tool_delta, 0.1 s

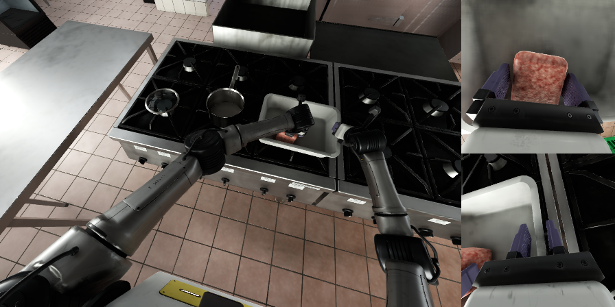R 472 555 376, 16 64 75, 95 10 -28, 30. L 263 568 386, 20 90 39, 89 0 -46, 92. Base. Camera 698, 0 91 42, 100 0 0

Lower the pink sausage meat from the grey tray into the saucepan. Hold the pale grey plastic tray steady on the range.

R497501505500500500498 L497500506500500500499
